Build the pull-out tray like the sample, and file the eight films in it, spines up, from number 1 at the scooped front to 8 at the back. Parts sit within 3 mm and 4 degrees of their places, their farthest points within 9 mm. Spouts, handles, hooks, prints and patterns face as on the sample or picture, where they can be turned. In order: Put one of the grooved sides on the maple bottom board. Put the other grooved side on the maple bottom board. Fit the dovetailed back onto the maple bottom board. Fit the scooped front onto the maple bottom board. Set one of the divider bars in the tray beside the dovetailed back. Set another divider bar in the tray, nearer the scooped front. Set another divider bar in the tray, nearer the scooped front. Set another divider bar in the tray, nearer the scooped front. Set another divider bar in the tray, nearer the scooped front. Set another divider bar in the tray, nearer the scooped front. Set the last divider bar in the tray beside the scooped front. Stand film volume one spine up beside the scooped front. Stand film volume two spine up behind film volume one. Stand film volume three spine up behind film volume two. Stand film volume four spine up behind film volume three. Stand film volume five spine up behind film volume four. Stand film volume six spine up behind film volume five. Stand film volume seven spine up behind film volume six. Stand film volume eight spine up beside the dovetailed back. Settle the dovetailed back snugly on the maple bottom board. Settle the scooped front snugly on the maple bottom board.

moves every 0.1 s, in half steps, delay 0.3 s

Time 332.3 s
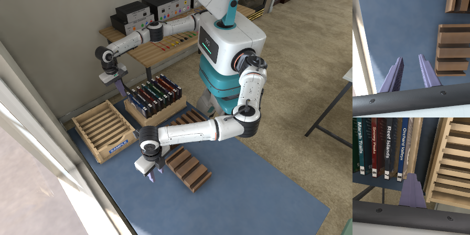C550 R425692451510599508426513435000e470628500 L477695335500600500565500576038e551623348

R505548503
R505548503
R505544503
R505538503502500501500
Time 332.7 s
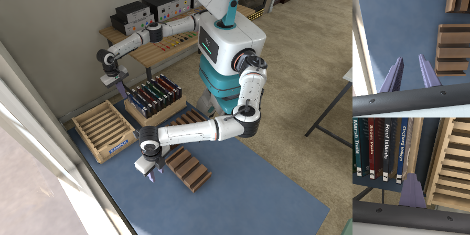C550 R425699452510599508426513435000e469632503 L477695335500600500565500576038e551623348

R505534503
R503528502
R501526503
R501522503
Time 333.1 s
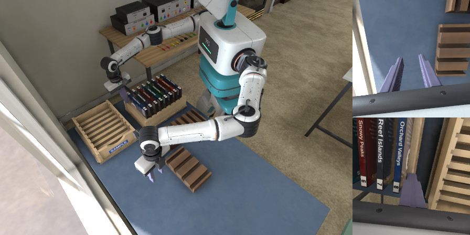C550 R427708453510599509426513435000e468636504 L477695335500600500565500576038e551623348

R502528504
R503530502
R503534502
hold
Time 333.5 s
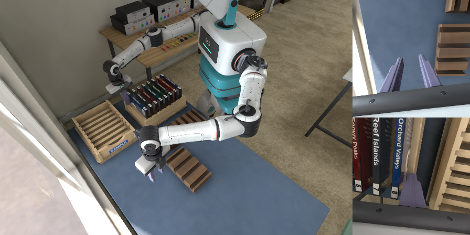C550 R427712453509599509425513435000e468638505 L477695335500600500565500576038e551623348

R503532502
R502522501
R502510501
R502508501
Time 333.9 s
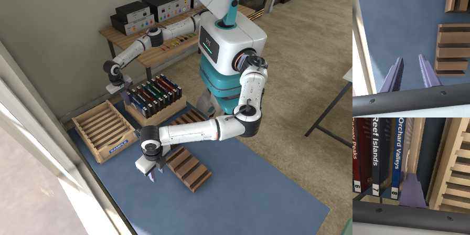C550 R427712453509599508425512435000e468638505 L478695335500600500565500576038e551623348

hold
hold
hold
R500496500
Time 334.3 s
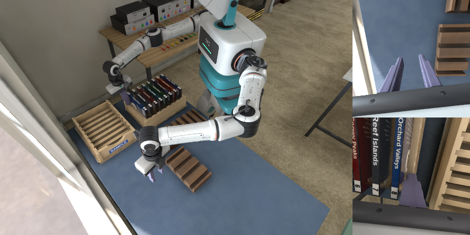C550 R427712453510599509425513435000e468638505 L477695335500600500565500576038e551623348

R498482499
R496462495
R495448494
R493438495
R495434494
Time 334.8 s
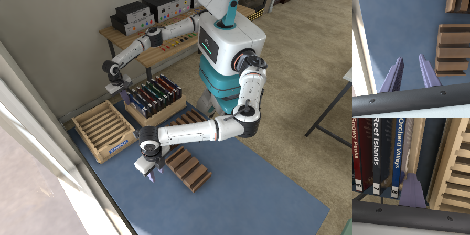C550 R426709453510599509425513435000e468635504 L477695335500600500565500576038e551623348

R500440500
R509450508499500502500
R521464522496500502500
R533476533496500502500
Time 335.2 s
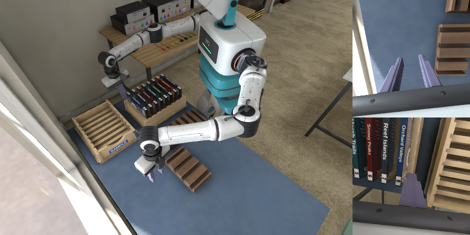C550 R425696452510599509426513435000e469628502 L477695335500600500565500576038e551623348

R542482538496500502500
R553484546495500504500
R564486556495500504500
R572488564495500504500
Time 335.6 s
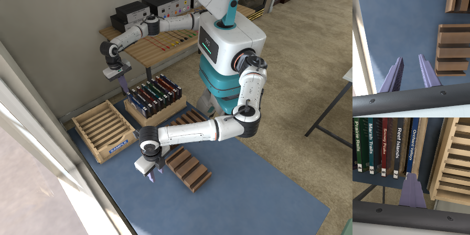C550 R431688457507600507425510434000e463626520 L477695335500600500565500576038e551623348

R577490568494500505500
R578494570494500505500
R578500570494500505500e519496593
R579504569495500504500
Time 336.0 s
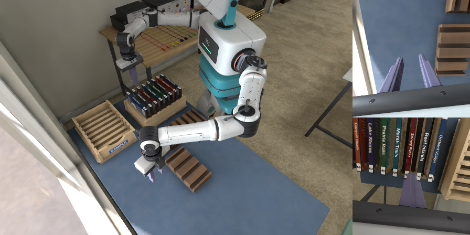C550 R445685470502600502425503434000e462626544 L477695335500600500565500576038e551623348

R579504569495502504500
R576508569494502505500
R576514569494500505500
R570520560495500504500
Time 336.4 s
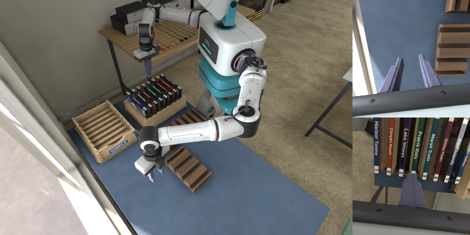C550 R462685485496600497425495434000e467626565 L477695335500600500565500576038e551623348

R558526550496500502500
R538526533
R518524517500500500500
R507516505
